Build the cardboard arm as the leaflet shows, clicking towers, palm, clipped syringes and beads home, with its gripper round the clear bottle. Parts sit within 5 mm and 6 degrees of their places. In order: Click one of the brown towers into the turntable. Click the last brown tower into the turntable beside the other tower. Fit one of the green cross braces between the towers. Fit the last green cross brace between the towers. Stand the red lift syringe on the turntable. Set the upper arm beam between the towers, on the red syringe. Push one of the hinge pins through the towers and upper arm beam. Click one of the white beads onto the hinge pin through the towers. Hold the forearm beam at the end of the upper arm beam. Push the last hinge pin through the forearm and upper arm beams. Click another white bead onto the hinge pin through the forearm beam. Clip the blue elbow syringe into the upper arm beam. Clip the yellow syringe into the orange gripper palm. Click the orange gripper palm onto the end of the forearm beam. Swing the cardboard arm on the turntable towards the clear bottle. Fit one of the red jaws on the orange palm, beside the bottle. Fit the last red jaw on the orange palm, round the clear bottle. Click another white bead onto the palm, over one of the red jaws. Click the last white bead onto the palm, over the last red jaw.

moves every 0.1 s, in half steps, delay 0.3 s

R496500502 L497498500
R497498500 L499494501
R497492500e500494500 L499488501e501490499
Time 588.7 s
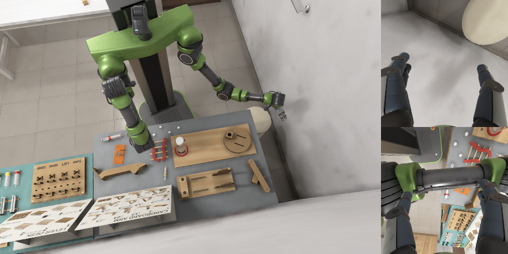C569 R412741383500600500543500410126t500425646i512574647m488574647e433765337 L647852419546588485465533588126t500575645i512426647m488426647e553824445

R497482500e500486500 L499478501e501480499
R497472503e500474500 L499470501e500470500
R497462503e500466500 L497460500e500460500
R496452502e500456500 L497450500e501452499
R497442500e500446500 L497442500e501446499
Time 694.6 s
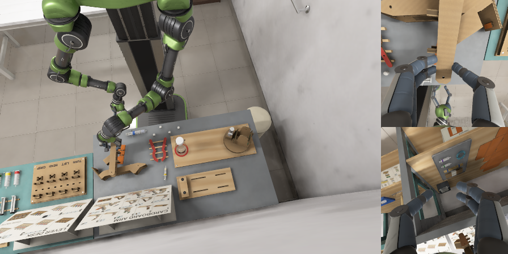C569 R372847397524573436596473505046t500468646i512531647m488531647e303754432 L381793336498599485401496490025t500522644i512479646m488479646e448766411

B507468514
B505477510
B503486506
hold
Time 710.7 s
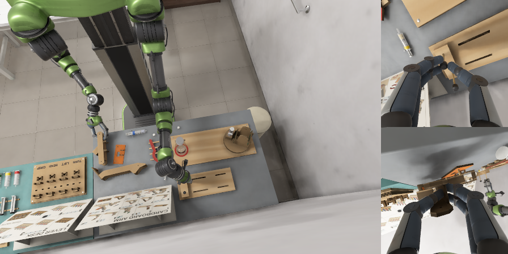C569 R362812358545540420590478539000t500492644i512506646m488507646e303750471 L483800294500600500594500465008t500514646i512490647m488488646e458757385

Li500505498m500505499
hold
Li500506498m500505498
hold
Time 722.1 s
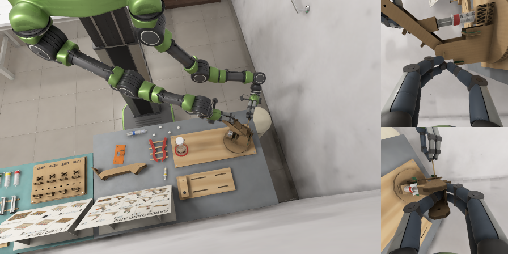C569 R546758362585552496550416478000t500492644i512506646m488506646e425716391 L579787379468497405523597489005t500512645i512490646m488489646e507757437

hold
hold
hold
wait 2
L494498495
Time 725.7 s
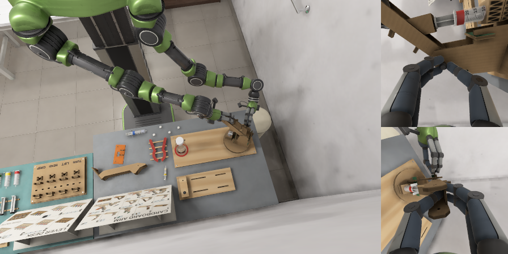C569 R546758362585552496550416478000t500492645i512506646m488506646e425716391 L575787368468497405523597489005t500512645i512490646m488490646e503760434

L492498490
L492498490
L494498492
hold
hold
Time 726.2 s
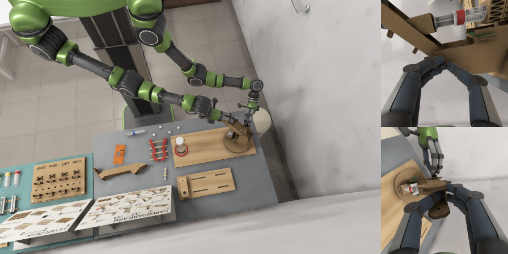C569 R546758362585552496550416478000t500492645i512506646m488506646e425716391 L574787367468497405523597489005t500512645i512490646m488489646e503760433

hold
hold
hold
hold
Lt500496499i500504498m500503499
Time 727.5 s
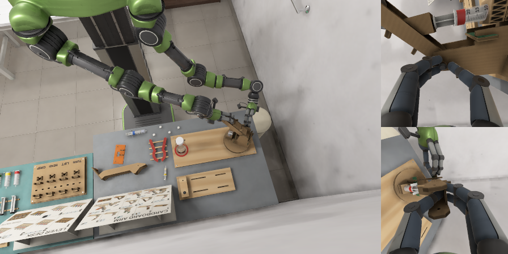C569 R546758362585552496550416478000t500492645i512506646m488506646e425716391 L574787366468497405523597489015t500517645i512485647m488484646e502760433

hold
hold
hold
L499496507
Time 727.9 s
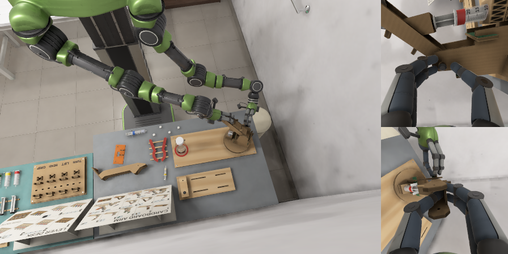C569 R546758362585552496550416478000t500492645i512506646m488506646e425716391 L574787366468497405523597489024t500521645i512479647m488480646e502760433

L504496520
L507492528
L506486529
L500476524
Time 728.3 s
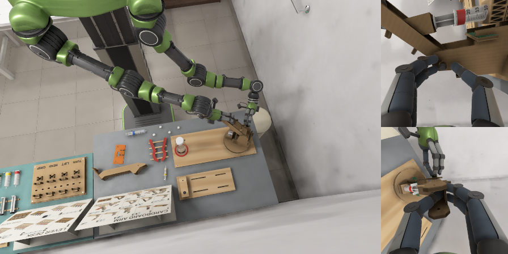C569 R546758362585552496550416478000t500492645i512506646m488506646e425716391 L574787367468497405523597489024t500521645i512479647m488480646e503760433

L494466516
L490468505
L490476496
L490486491
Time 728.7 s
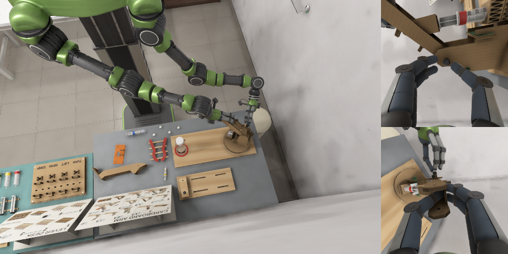C569 R546758362585552496550416478000t500492645i512506646m488506646e425716391 L575784371468497405523597489024t500521645i512479647m488480646e503760435

L491492486
L494496489
L494498495
L496498499
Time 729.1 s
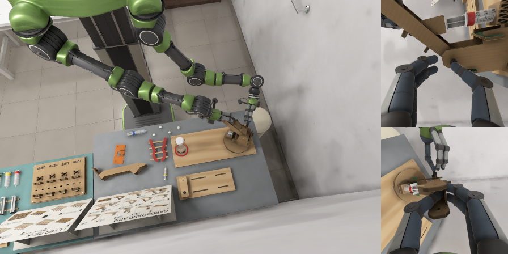C569 R546758362585552496550416478000t500492645i512506646m488506646e425716391 L574781369468497405523597489024t500521645i512479647m488480646e501761434

hold
hold
hold
hold
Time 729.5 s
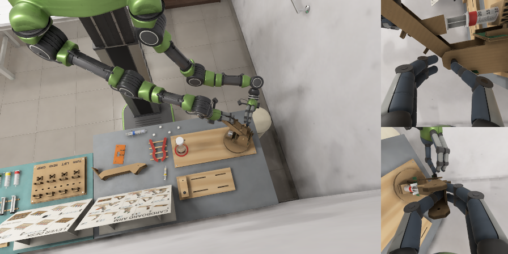C569 R546758362585552496550416478000t500492645i512506646m488506646e425716391 L573781368468497405523597489024t500521645i512479647m488480646e501761434

hold
R492500503498500496500
R489502503498500493500
hold
R492500503498500496500
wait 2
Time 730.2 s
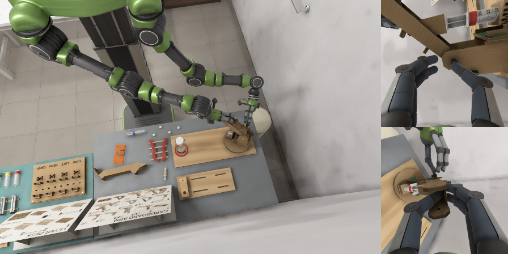C569 R545759362586550496548415478000t500492645i512506646m488506646e423720392 L573781368468497405523597489024t500521645i512479647m488480646e501761434

hold
Rt500519491i500481489m500480489 L499496510t500505501i500496500m500495500
Rt500506497i500493497m500493497 L504498520t500507501i500494500m500493500
Rt500499500i500501500m500501500 L509498532i500494500
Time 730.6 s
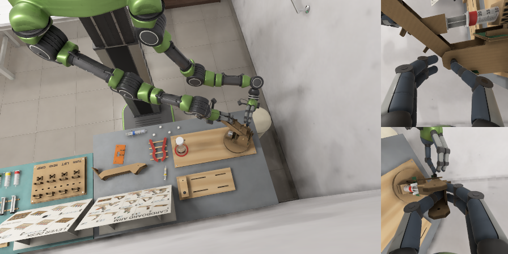C569 R545759362587549495547414479000t500492645i512506646m488506646e423721392 L573781368468497405523597489024t500521645i512479647m488480646e501761434

R497498503t500498500i500502500m500502500 L512498538t500504500
Rt500497500i500503500m500503500 L508496529
R496496504t500496500i500503500m500504500
R486484509t500488500i500511500m500512500 L499498507
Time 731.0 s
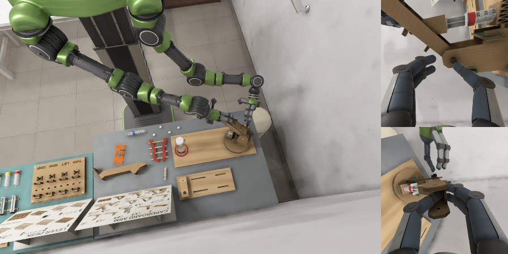C569 R545759362587549495547414479001t500490645i512508646m488508647e423721392 L574781372468497405523597489036t500527646i512474647m488474647e502760435

R474472517t500490500
R462458527
R452454532499498501500i500504500
R441466530492488503500
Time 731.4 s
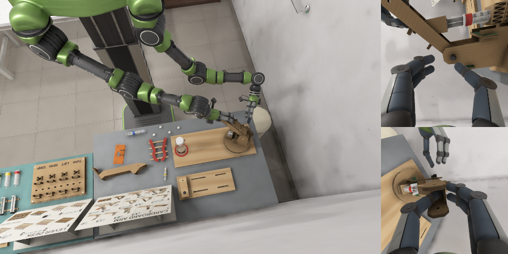C569 R544758363587549495547414479011t500485645i512512646m488513647e423722392 L576781375468497405523597489038t500528646i512473647m488473647e503760436

R427490523482478508500
R410518516474464511500
R397538509465454514500
R390556502461448516500
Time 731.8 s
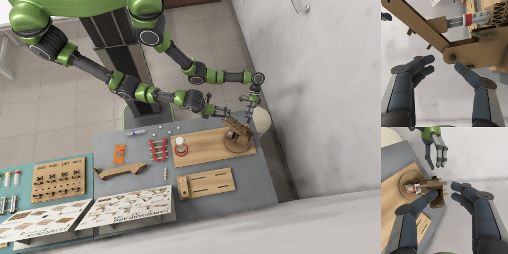C569 R536751368587550497549414483026t500478645i512520646m488521647e417734395 L576781375468497405523597489038t500528646i512473647m488473647e503760436

R387566500460448518500
R388576495458446519500
R388582493460446520500
R389586491461446522500
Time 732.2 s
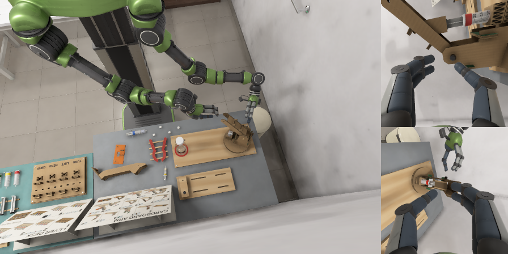C569 R519758369582557508556418513026t500478645i512521646m488521647e407746396 L576781375468497405523597489038t500528646i512473647m488473647e503760436

R389586491461448522500
R388584493463448523500
R386582494463448526500
R387578497464448527500
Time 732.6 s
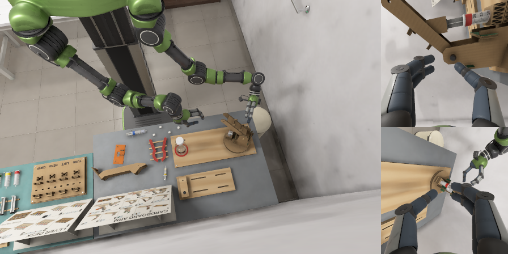C569 R500772368570569518554432549026t500478645i512521646m488521647e395756399 L576781375468497405523597489038t500528646i512473647m488473647e503760436

R387572500464448527500
R387566500465448530500
R387562503466448531500
R388558504468448533500
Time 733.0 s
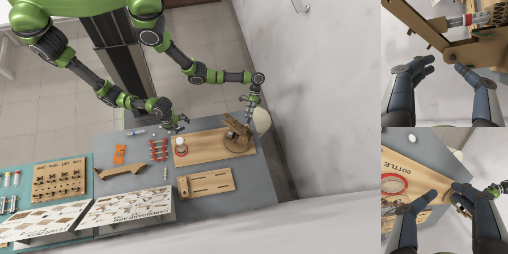C569 R481787367553582521543453577026t500478645i512521646m488521647e383764403 L575781375468497405523597489038t500528646i512473647m488473647e503760436

R388554507469448534500
R391552507469448534500
R393550508471448535500
R394552506472448534500
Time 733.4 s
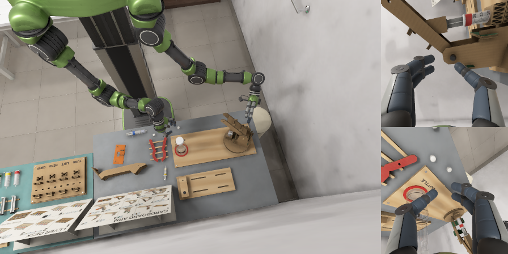C569 R461798367531594516523476594026t500478645i512521646m488521647e372770409 L576781375468497405523597489038t500528646i512473647m488473647e503760436

R401550508475450534500
R430536506481464524500
R462518503
R486506501496494504500
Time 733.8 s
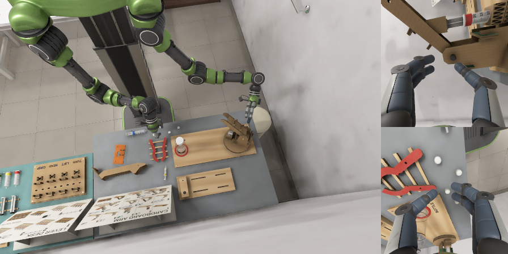C569 R443807367508599506495495600026t500478645i512521646m488521647e359774415 L576781375468497405523597489038t500528646i512473647m488473647e503760436

R496502502
hold
hold
hold
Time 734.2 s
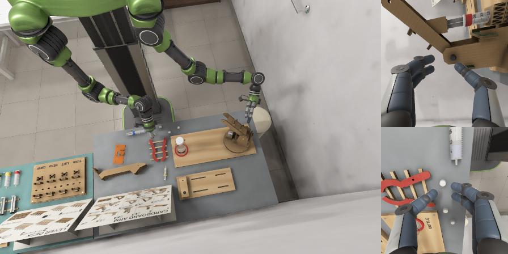C569 R436810367500600500483500599026t500478645i512521646m488521647e355774417 L575781375468497405523597489038t500528646i512473647m488473647e503760436

hold
hold
hold
R500500500
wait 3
R498518493
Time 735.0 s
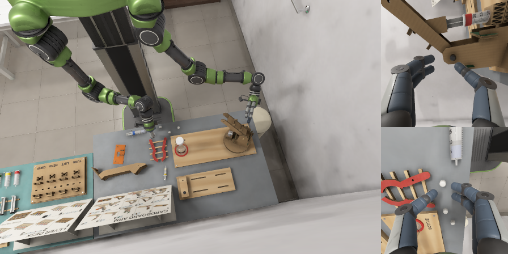C569 R436811367500600500483500599026t500478645i512521646m488521647e355774417 L576781375468497405523597489038t500528646i512473647m488473647e503760436

R499536489
R499548489
R500550494
R499542499
R496532502
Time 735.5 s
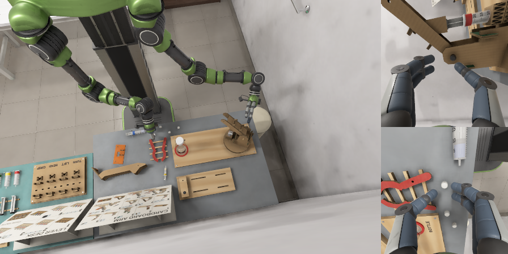C569 R437816366500600500483500599026t500478645i512521646m488521647e355774417 L576781375468497405523597489038t500528646i512473647m488473647e503760436

R496518502
hold
hold
R499504501
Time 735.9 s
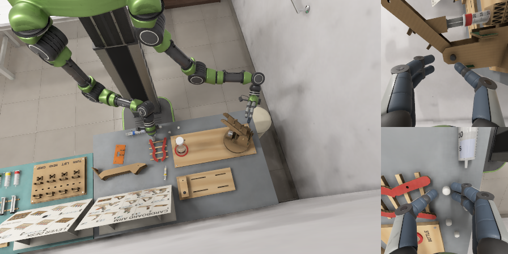C569 R436822366500600500483500599026t500478645i512521646m488521646e354774417 L576781375468497405523597489038t500528646i512473647m488473647e503760436

hold
Rt500500501
hold
Rt500502500i500499500m500499500
Rt500505498i500496499m500495499
Rm500496499
Rt500502500i500498500m500497500
Rt500496502i500503501m500502501
Rt500501502i500497501m500497501
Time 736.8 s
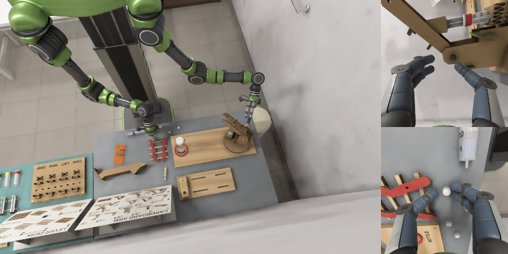C569 R437822366500600500483500599022t500481644i512519646m488520646e354774417 L575781375468497405523597489038t500528646i512473647m488473647e503760436

R497504500500500500500t500502501
Rt500503501m500496501
Rt500505500i500495500m500495500
Rt500505500i500495500m500495500
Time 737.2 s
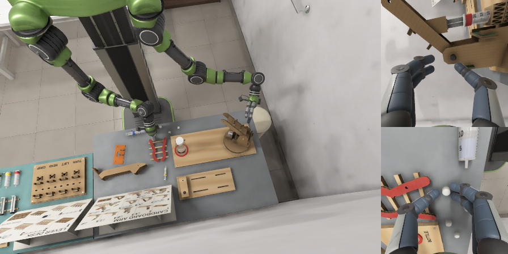C569 R437821366500600500483500599018t500482645i512517647m488519647e354774417 L575781375468497405523597489038t500528646i512473647m488473647e503760436

Rt500506500i500495500m500494500
Rt500505500i500495500m500495500
Rt500506500i500495500m500494500
Rt500501500i500495500m500499500
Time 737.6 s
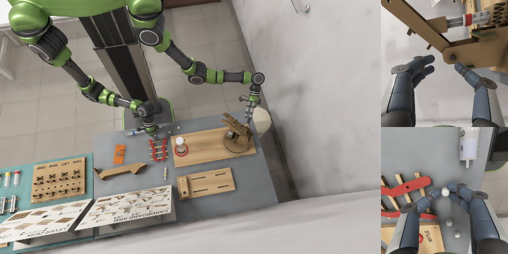C569 R437821365500600499483501599010t500486646i512511647m488514647e354774417 L576781375468497405523597489038t500528646i512473647m488473647e503760436

Rt500505498i500498499m500497499
Rt500509496i500496498m500494497
Rt500512495i500495497m500492497
R496506504i500494497
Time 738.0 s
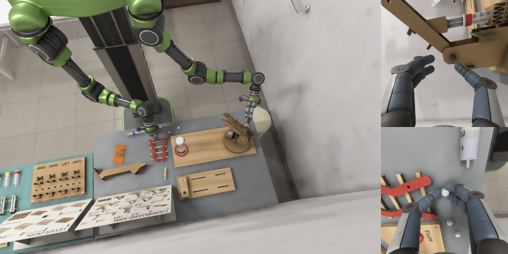C569 R437821365500600499483501599007t500486646i512508647m488512647e354774417 L575781375468497405523597489038t500528646i512473647m488473647e503760436

Rm500492497
hold
hold
R492480500501500499500
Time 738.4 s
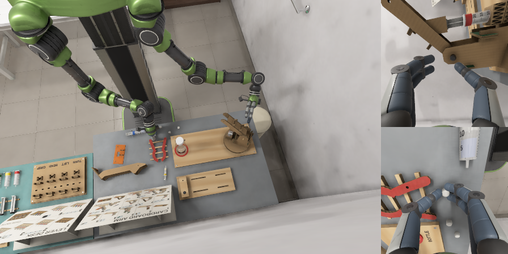C569 R437822365500600500483500599005t500488645i512508646m488511646e354774417 L576781375468497405523597489038t500528646i512473647m488473647e503760436

R483456492504502496500
R457440464512504487500
R428442437520508478500
R405448417525510469500
R397452409528510466500
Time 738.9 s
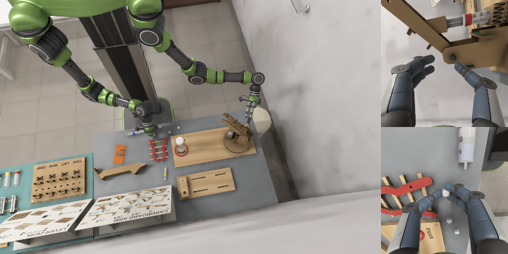C569 R435818364502600501484499599004t500488645i512508646m488511647e354774417 L576781375468497405523597489038t500528646i512473647m488473647e503760436

R394452406527510465500
R394452406527510465500
R392452407527512465500
R392452407528512466500
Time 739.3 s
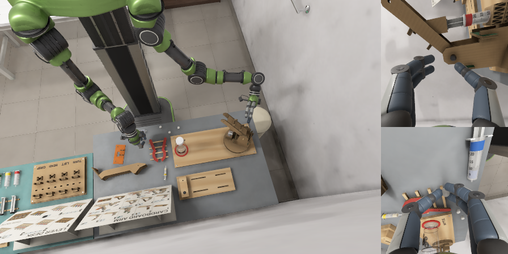C569 R418808349522596518488484598004t500488645i512508646m488511647e347775417 L575781375468497405523597489038t500528646i512473647m488473647e503760436

R392452407528512466500
R394454406528510466500
R394454406528510466500
R392454407528510466500
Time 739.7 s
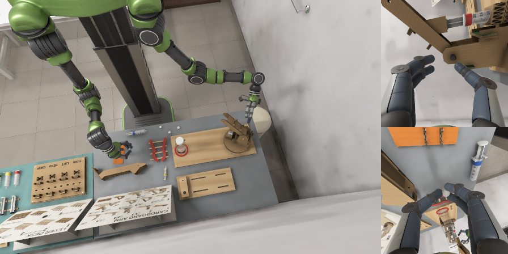C569 R401800333543585531491470595004t500488645i512508646m488511647e348774409 L576781375468497405523597489038t500528646i512473647m488473647e504760436

R392454407527512468500
R394454409527512468500
R394454409527512468500
R394454409528512466500
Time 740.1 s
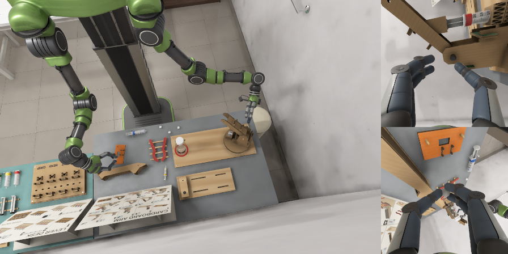C569 R384792317561568541489456589004t500488645i512508646m488511647e344770392 L575781375468497405523597489038t500528646i512473647m488473647e504760436

R394454409527512465500
R395454410527512465500
R400456414527510468500t500509497i500493497
R409460425523510472500
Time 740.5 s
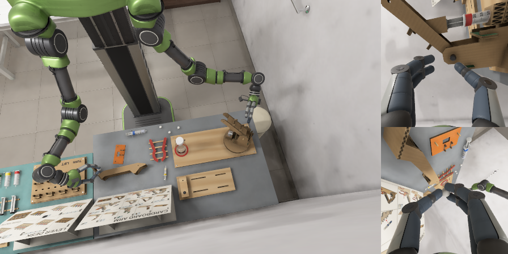C569 R369785303574550546485446583004t500489645i512508646m488511647e338764378 L575781375468497405523597489038t500528646i512473647m488473647e504760436

R437472451516506479500
hold
R490494496503502497500
hold
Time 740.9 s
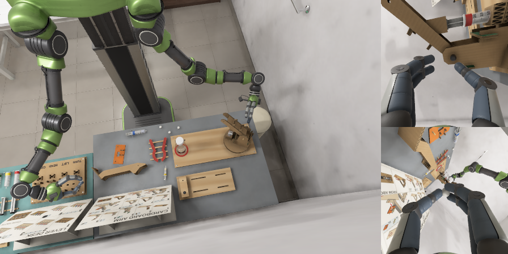C569 R353777288584528547479437575004t500488645i512508646m488511647e327750360 L575781374468497405523597489038t500528646i512473647m488473647e504760436

R499498501
hold
hold
B500503503
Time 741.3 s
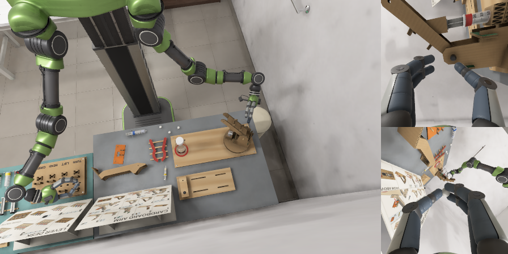C569 R351776286585524547478436574004t500488645i512508646m488511647e324746356 L575781375468497405523597489038t500528646i512473647m488473647e504760436

B498512512
B495524525
B493536537
B491546546
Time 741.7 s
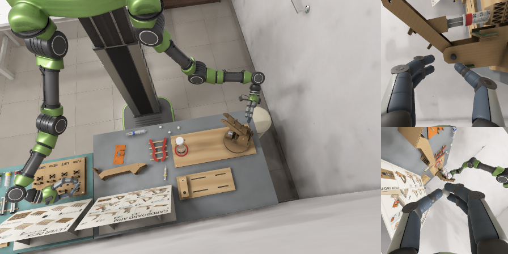C569 R354776286584524548477436573004t500488645i512508646m488511647e327746356 L577780378469497405524597489038t500528646i512473647m488473647e506760439

B490553553
B488556558
B488556559
B489553556
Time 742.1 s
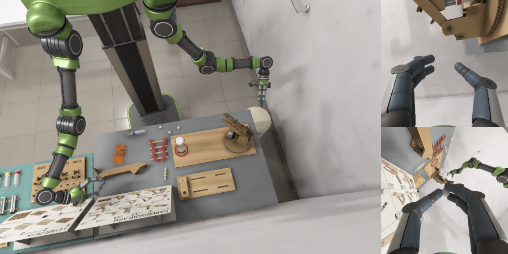C569 R396776290577525559467436569004t500488645i512508646m488511647e359746355 L605781411482497402525597492038t500528646i512473647m488473647e525759461

B490548550
B491541542
B494530531
B497518519
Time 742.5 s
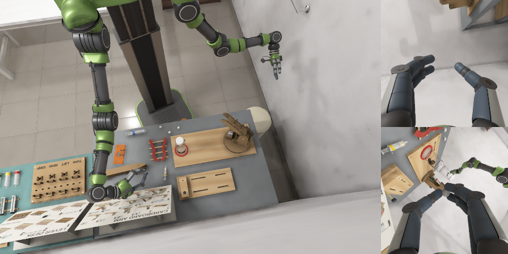C569 R445776302566525571456436563004t500488645i512508646m488511647e397746360 L631781457499496400525597496038t500528646i512473647m488473647e543760493

B500508509
B506508512
B515516524
B523528539
